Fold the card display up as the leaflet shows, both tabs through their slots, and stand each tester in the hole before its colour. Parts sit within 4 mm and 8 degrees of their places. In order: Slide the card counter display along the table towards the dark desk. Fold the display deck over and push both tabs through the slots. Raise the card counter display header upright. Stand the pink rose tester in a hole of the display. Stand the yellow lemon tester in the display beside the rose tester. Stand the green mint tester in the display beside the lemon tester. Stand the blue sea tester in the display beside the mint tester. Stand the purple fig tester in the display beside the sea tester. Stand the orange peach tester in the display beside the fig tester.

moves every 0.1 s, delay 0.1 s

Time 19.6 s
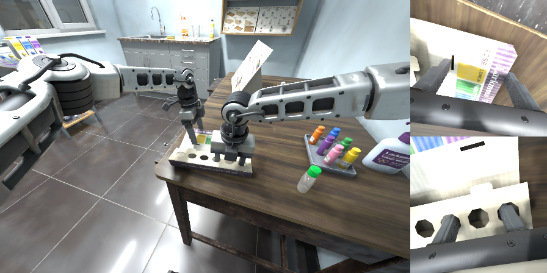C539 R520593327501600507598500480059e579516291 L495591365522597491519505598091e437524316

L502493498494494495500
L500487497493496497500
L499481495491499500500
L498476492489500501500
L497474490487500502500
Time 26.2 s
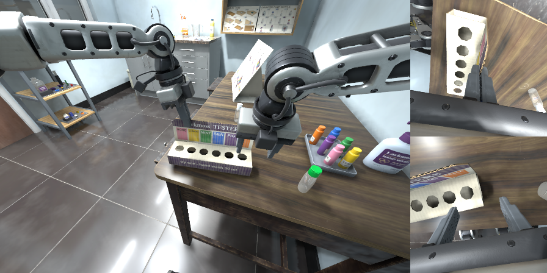C539 R538567320504597524597501477068e598499274 L491560344525597494519501598001e418506306

R550488509494505501500 L533480512
R550488510494505501500 L543493514
R549488510494504501500e519505482 L547500515500501500500e550500512
R549488510495504501500e515504484 L547501515e553503509
R549488510495505501500e513505486 L547501516e555507505
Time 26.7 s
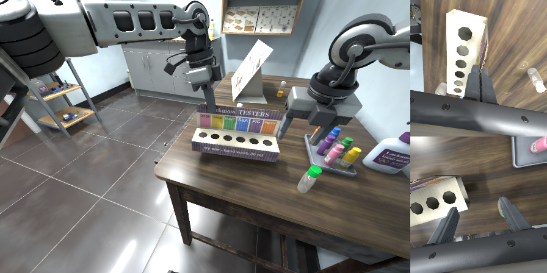C539 R565560325503599514595501469068e611503263 L513555352524597493520503598001e442505311

R549488510495505501500e510505489 L546503515
R549487510495504501500e507504493 L539510512
R548487509495504501500e504503497 L529519509
R547488509495505501500e502503499 L515523506
R544489509496504501500e499501503 L505521503
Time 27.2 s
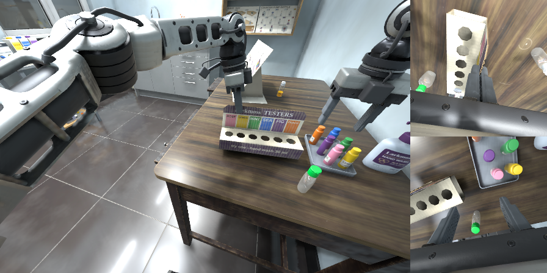C539 R592553330501600504592501461068e614505260 L531562357525597493520503598001e465513312

R535491507497503501500 L500516501
R524494505498502500500 L499513500
R512497502 L499507500
R504499501499501499500
L500505500
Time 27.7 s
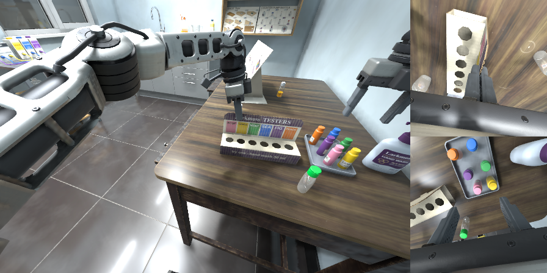C539 R604550332500600500591500458068e614506262 L531567358525597493519502598001e464515313

R500501501500500500500
hold
L500500500500500500500
hold
hold
